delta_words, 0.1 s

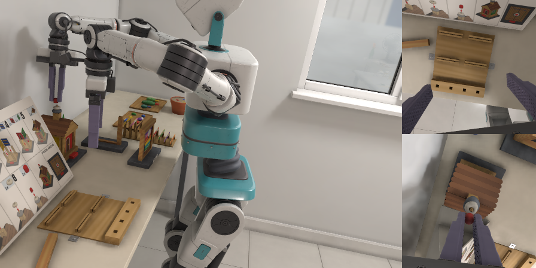R -447 445 1267, 2 98 -20, 100 0 9, 15. L -230 421 960, 0 100 0, -17 1 99, 128. Base. Camera 675, 5 37 93, 99 -15 0

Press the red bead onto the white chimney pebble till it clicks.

R right 1 down 1 away 1 close 14 B500500500
